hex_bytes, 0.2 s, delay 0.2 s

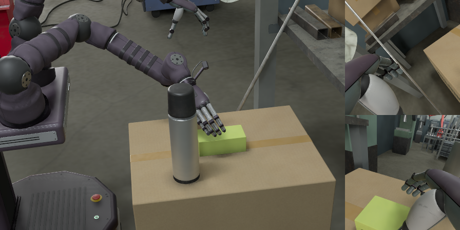R 92 902 1465, 50 86 -11, 11 -19 -97, 110, tips 15 -20 139, 21 104 141, 3 104 141, -13 105 136, -28 106 121. L 7 709 1796, 0 100 0, -99 0 -14, 114, tips 15 24 137, 21 -109 141, 4 -109 140, -13 -110 136, -28 -111 118. Camera 1600, -3 51 86, 100 7 0

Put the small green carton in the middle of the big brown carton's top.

7E87686A680080080009E800800800800800800800800800800800800800800800800800800800800800000800800800800800800800800800800800800800800800
